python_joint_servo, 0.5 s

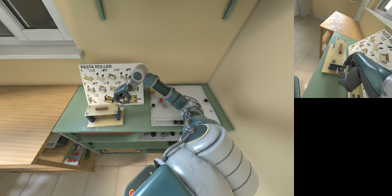R joints 26 44 -15 113 72 -85 -1, 478 -161 145, -17 17 -97, 77 64 -2, 3, tips 18 33 107, 19 58 109, 7 44 64, -10 43 58, -22 41 53. Torso joints 722. Base. Head -39 50. Camera 112 -53 619, 50 -40 -77, -63 -78 0
arm.servo_j([0.446, 0.771, -0.257, 1.977, 1.249, -1.484, -0.016])
arm.gripper.move(0.003)
arm.move_thumb(0.018, 0.033, 0.107)
arm.move_index(0.019, 0.058, 0.109)
arm.move_middle(0.007, 0.044, 0.064)
arm.move_ring(-0.010, 0.043, 0.058)
arm.move_little(-0.022, 0.041, 0.053)
torso.move(0.722)
base.move(0.000, 0.000, 0.000)
head.move(-0.680, 0.874)

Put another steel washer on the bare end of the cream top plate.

arm.servo_j([0.788, 0.468, -0.513, 1.560, 1.170, -1.492, -0.196])
arm.gripper.move(0.000)
arm.move_thumb(0.018, 0.036, 0.105)
arm.move_index(0.019, 0.053, 0.106)
